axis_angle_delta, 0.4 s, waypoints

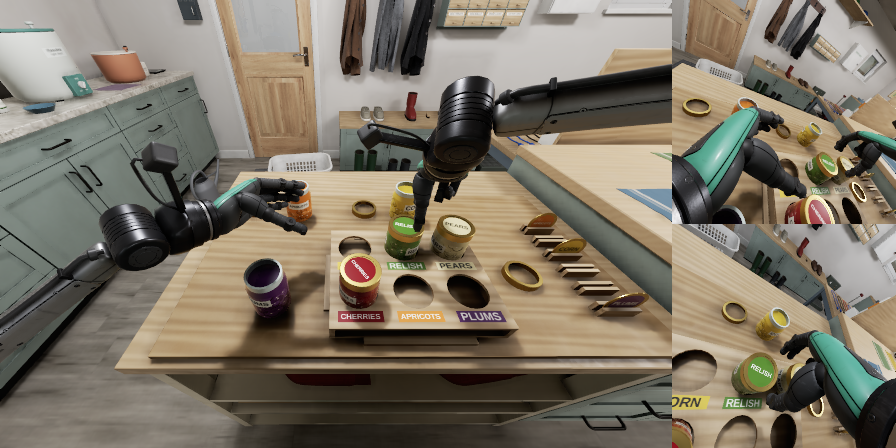R 519 -161 164, -1 -5 -100, 94 -35 0, 67, tips 15 6 124, 24 88 126, 7 88 125, -10 40 66, -22 39 59. L 497 66 193, 14 -92 -36, -99 -15 0, 96, tips 15 13 123, 22 -106 124, 5 -106 125, -12 -107 122, -28 -103 103. Base. Head 0 30. Camera 179 1 434, 75 0 -67, 0 -100 0

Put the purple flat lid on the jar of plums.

right position: -2.8 -6.8 0.1; rotation: 0.13 -0.05 0.99 3.5; gripper: 3.4; thumb: 0.0 1.7 0.0; index: 0.0 -1.8 0.0; middle: 0.0 -1.9 0.0; ring: 0.0 0.0 -0.1; little: 0.0 0.0 0.0
left position: -2.9 6.0 -1.6; rotation: -0.04 0.00 -1.00 10.1; thumb: 0.0 0.0 0.1; index: 0.0 0.0 0.0; middle: 0.0 0.0 0.0; ring: 0.0 0.0 0.0; little: 0.0 -0.1 -0.1
base: 0.0 0.0 0.0
